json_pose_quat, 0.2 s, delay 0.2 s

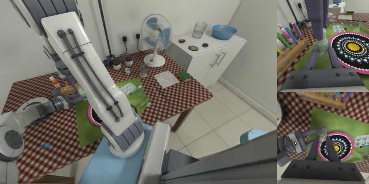R 660 -360 152, 7 -5 -100, -61 -79 0, 24. L 658 -369 80, -32 -88 -36, -94 34 0, 32. Camera 187 -72 631, 22 -60 -76, -94 -34 0
{"right": {"position": [0.660, -0.360, 0.152], "rotation": [0.013, 0.946, -0.323, 0.039], "gripper": 0.024}, "left": {"position": [0.658, -0.369, 0.080], "rotation": [0.463, 0.474, -0.675, 0.324], "gripper": 0.032}}

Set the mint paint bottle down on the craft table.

{"right": {"position": [0.662, -0.360, 0.148], "rotation": [-0.011, 0.946, -0.323, -0.035], "gripper": 0.016}, "left": {"position": [0.657, -0.369, 0.080], "rotation": [0.463, 0.472, -0.676, 0.325], "gripper": 0.024}}
